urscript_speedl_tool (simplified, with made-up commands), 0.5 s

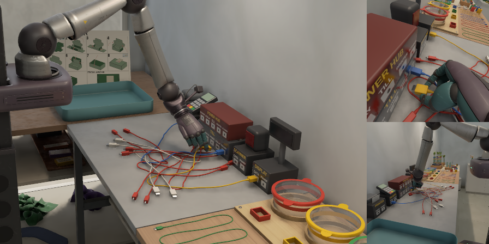R 103 765 1752, 39 91 15, 37 0 -93, 6, tips 15 32 124, 15 63 125, 7 45 63, -10 43 56, -22 42 51. Base. Camera 799, 1 36 93, 100 -4 0

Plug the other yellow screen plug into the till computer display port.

speedl(in_tool([0.007, -0.001, 0.008, -0.02, 0.15, 0.04]), a=5)
rq_move(255)
set_thumb([0.000, 0.000, 0.000])
set_index([0.000, 0.000, 0.000])
set_middle([0.000, 0.000, 0.000])
set_ring([0.000, 0.000, 0.000])
set_little([0.000, 0.000, 0.000])
set_base([0.000, 0.000, 0.000])
